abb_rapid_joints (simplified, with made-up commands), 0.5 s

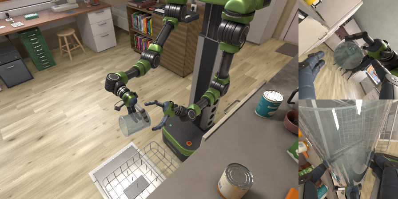R joints -22 53 50 76 -81 109, 662 217 1029, -15 61 -78, 9 -78 -62, 83, tips 0 -49 145, 12 51 147, -12 50 146. L joints 9 -10 105 133 -51 5, 607 220 1017, 99 -2 17, -13 -70 71, 115, tips 0 66 145, 12 -66 147, -12 -66 147. Torso joints 571. Camera 933 727 1687, -39 -62 -68, -82 57 -5
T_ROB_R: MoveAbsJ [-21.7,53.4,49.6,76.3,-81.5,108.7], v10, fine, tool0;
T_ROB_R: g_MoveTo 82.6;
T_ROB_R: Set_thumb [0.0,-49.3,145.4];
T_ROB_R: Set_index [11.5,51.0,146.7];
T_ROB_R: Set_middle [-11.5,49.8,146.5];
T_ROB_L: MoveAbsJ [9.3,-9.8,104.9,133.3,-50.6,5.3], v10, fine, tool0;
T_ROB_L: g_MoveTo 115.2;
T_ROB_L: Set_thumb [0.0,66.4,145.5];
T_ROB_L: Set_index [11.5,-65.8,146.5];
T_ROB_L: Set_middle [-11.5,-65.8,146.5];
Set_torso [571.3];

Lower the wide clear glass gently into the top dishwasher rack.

T_ROB_R: MoveAbsJ [-21.7,53.2,50.2,76.2,-81.5,108.9], v10, fine, tool0;
T_ROB_R: g_MoveTo 68.0;
T_ROB_R: Set_thumb [0.0,-26.1,143.6];
T_ROB_R: Set_index [11.5,32.5,145.7];
T_ROB_R: Set_middle [-11.5,27.1,145.4];
T_ROB_L: MoveAbsJ [7.8,-2.9,99.7,132.9,-48.3,5.6], v100, fine, tool0;
T_ROB_L: g_MoveTo 100.1;
T_ROB_L: Set_thumb [0.0,63.0,146.0];
T_ROB_L: Set_index [11.5,-62.0,146.0];
T_ROB_L: Set_middle [-11.5,-62.0,146.0];
